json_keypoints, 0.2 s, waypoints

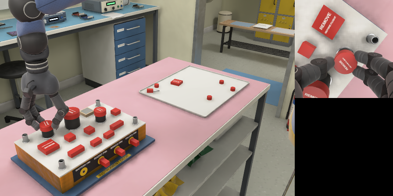R 832 182 124, 1 1 -100, 89 46 1, 31, tips 0 -27 176, 15 27 178, -15 26 178. Base. Camera 108 608 616, 54 -70 -46, -79 -61 0
{"arm": {"points": [830.7, 180.8, 244.2, 809.3, 170.0, 123.9, 854.7, 193.6, 124.5], "thumb": [0.0, -26.9, 176.0], "index": [15.2, 27.2, 178.0], "middle": [-15.2, 26.3, 178.0]}, "base": [0.0, 0.0, 0.000]}

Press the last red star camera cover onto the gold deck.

{"arm": {"points": [830.9, 180.5, 238.3, 816.0, 173.2, 118.1, 848.5, 190.0, 118.6], "thumb": [0.0, -4.8, 167.4], "index": [15.2, 7.7, 172.0], "middle": [-15.2, 6.9, 171.9]}}
